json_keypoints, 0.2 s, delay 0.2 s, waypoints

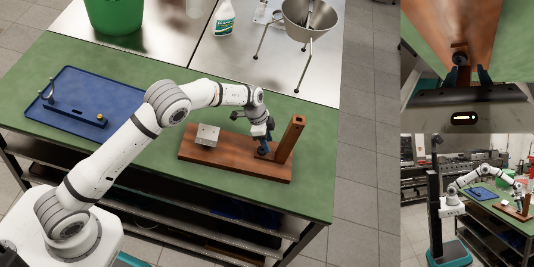R 626 -442 87, -3 -50 -86, 99 12 -10, 47. Base. Camera -197 -409 1124, 58 16 -80, 38 -92 10
{"arm": {"points": [628.9, -381.2, 190.2, 592.6, -445.6, 89.9, 659.1, -437.6, 83.2]}, "base": [0.0, 0.0, 0.000]}

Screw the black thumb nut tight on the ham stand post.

{"arm": {"points": [586.7, -377.8, 186.3, 575.2, -443.3, 80.8, 638.8, -418.1, 80.4]}, "base": [0.1, 0.0, 0.000]}
